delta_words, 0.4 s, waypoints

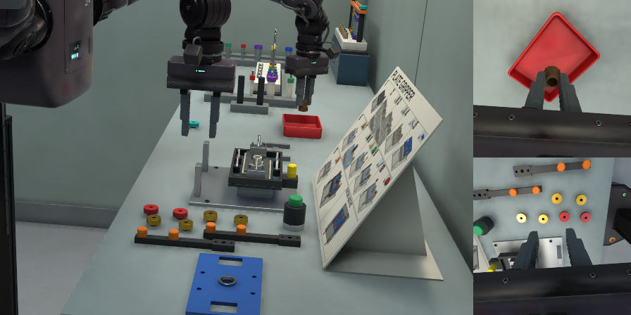R -43 343 1173, 0 100 0, -100 0 6, 36. L 206 440 1834, 0 100 0, -83 0 -56, 17. Base. Camera 525, 2 32 95, 100 -6 0

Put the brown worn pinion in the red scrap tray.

R right 0 tipaway 0 L down 40 near 1 close 17 B500500500
